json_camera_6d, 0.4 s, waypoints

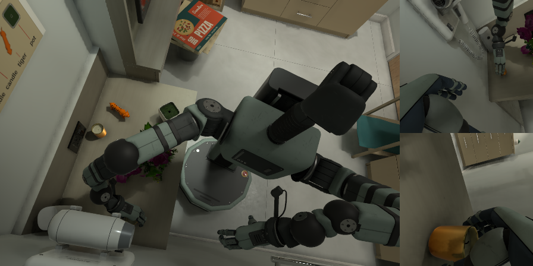R -266 336 872, -19 69 69, 98 20 7, 61, tips 12 2 105, 18 75 105, 3 76 105, -11 77 102. L 102 262 620, -22 18 96, 90 -35 27, 81, tips 13 10 103, 18 -89 104, 3 -89 105, -11 -90 102. Base. Camera 1007, 14 -34 -93
{"right": {"position": [-0.266, 0.336, 0.872], "rotation": [0.092, -0.691, 0.717, 0.977, 0.201, 0.069], "gripper": 0.061, "thumb": [0.012, 0.002, 0.105], "index": [0.018, 0.075, 0.105], "middle": [0.003, 0.076, 0.105], "ring": [-0.011, 0.077, 0.102]}, "left": {"position": [0.102, 0.262, 0.620], "rotation": [-0.385, -0.919, 0.088, 0.897, -0.351, 0.269], "gripper": 0.081, "thumb": [0.013, 0.010, 0.103], "index": [0.018, -0.089, 0.104], "middle": [0.003, -0.089, 0.105], "ring": [-0.011, -0.090, 0.102]}, "base": [0.000, 0.000, 0.000]}

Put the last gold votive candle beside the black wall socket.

{"right": {"position": [-0.265, 0.337, 0.874], "rotation": [0.093, -0.691, 0.717, 0.977, 0.202, 0.068], "gripper": 0.028, "thumb": [0.012, 0.019, 0.104], "index": [0.018, 0.064, 0.105], "middle": [0.003, 0.059, 0.105], "ring": [-0.011, 0.060, 0.102]}, "left": {"position": [0.102, 0.262, 0.620], "rotation": [-0.386, -0.918, 0.088, 0.897, -0.351, 0.268], "gripper": 0.081, "thumb": [0.013, 0.010, 0.103], "index": [0.018, -0.089, 0.104], "middle": [0.003, -0.089, 0.105], "ring": [-0.011, -0.090, 0.102]}, "base": [0.000, 0.000, 0.000]}
